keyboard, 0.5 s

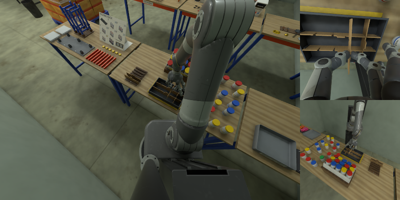R 195 726 487, 4 99 -10, 85 -8 -53, 0, tips 0 -11 175, 30 95 176, 0 10 178, -30 96 176. Base. Camera 858, 0 89 45, 100 0 0

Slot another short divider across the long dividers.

> d2 f6 s2
